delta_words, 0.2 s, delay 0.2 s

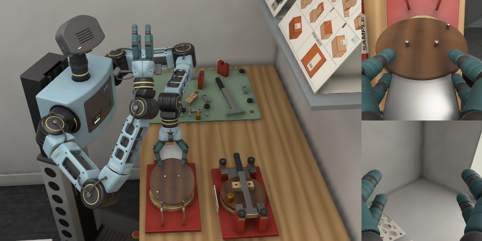R -115 602 1162, -2 -75 66, 1 -66 -75, 99, tips 19 -58 131, 19 58 131, -19 58 131, -19 -58 131. L -39 1111 1155, 2 93 -37, -100 1 -5, 65, tips 19 41 131, 19 -41 131, -19 -48 131, -19 48 131. Base. Camera 1282, 0 63 78, 100 0 0

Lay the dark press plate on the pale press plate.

R right 1 tipaway 0 open 1t500500500i500500500m500499500 L left 1 down 53 away 30 tipnear 9 open 1t500500500i500500500m500547490r500452490 B500500500
